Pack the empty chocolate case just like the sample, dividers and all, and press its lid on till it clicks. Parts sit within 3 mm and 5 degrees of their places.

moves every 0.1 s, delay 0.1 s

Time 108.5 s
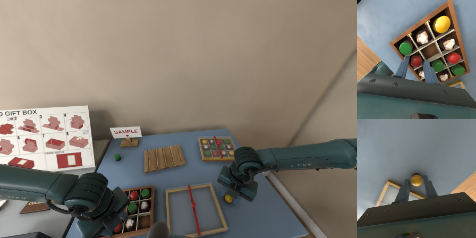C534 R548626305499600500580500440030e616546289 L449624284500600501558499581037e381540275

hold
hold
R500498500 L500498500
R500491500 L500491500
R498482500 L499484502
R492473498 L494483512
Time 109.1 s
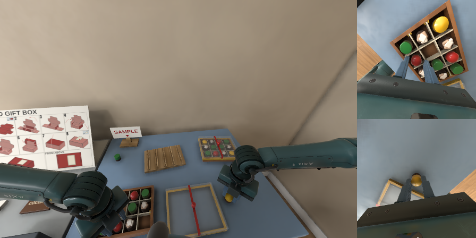C534 R547623305499600500580501440026e617545289 L449621284500600501558499581037e381539274

R483469497 L489486524500501500507
R468473493500501499500 L484492537
R454482489e461488541 L481498544
R446491487e448491545 L479501547e501496501
R444497487e443495542 L479501547
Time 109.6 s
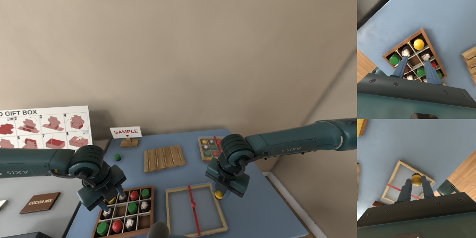C534 R535611303500600500580500440026e607540299 L443616298500600501559500581044e378535271

R444499486 L479500548
R444500486 L479500547
R444500487 L479500547500501501500
R444500487 L479501547
R445501487 L480501547
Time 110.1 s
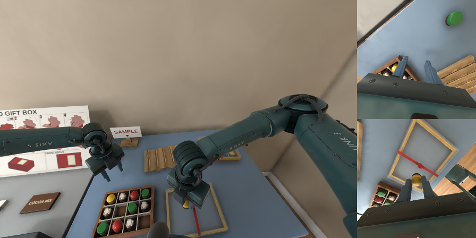C534 R503610295500600500580499440026e575540317 L431616325499600500559500580044e381535274

R444501487 L479501547
R445503487 L479501546
R448505488e446504496 L480502544
R461508491 L485504534
R476509495 L491506522
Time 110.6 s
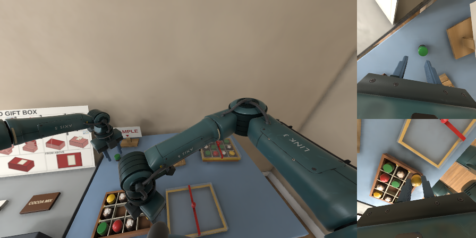C534 R477611288501600499580499439026e544543319 L422617347500600500560500580044e389539283

R490507498 L496504510
hold
hold
hold
R500512501501499500500 L500506501
